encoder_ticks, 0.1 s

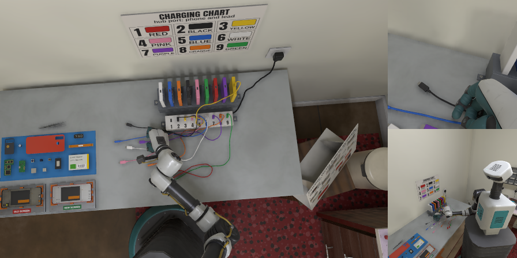R joints -8 23 102 8 -48 60, 456 -352 861, 33 34 -88, 75 -66 3, 7, tips 18 31 106, 18 63 107, 7 43 75, -10 40 66, -21 39 59. Torso joints 430. Base. Camera 197 -388 2091, 13 -11 -99, -70 -71 -1
1955,2311,3210,2142,1500,2736,7,18,31,106,18,63,107,7,43,75,-10,40,66,-21,39,59,430,0,0,2048

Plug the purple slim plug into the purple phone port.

1960,2296,3192,2144,1523,2722,7,17,32,106,17,63,107,6,43,75,-10,41,67,-21,40,59,430,0,0,2048
